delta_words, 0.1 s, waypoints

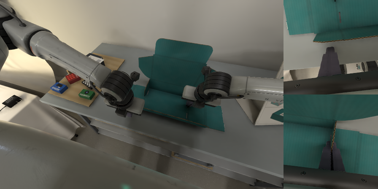R 245 465 305, 11 93 36, 95 1 -32, 2. L -55 450 238, 2 98 22, 95 5 -30, 0. Base. Head 17 52. Camera 488, 0 79 62, 100 0 0

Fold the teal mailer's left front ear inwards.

R right 3 down 17 near 3 tipnear 1 close 2 L left 2 down 14 away 28 tipaway 9 cw 1 tipright 5 B500500500 E495498
